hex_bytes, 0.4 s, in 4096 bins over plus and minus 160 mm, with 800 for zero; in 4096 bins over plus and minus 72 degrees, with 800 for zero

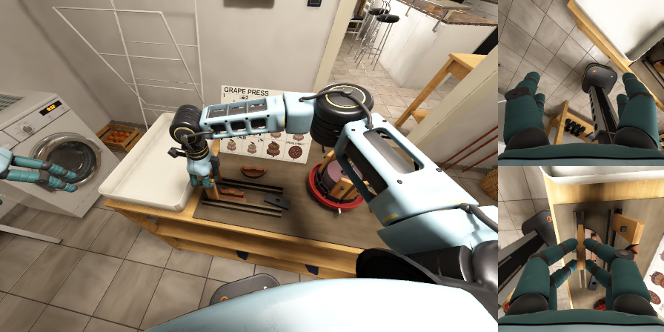R -132 452 295, 0 100 0, 22 0 97, 6, tips 19 -12 130, 19 11 131, -19 12 131, -19 -11 131. L -452 311 167, 0 100 1, 87 0 50, 112, tips 19 66 131, 19 -66 131, -19 -66 131, -19 66 131. Base. Camera 1461, 0 79 62, 100 0 0

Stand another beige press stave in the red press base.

2BF9B76BA7FF80099CFFF8008008008008008008008008008008008007FE8097FD800800800000800800800800800800800800800800800800800800800
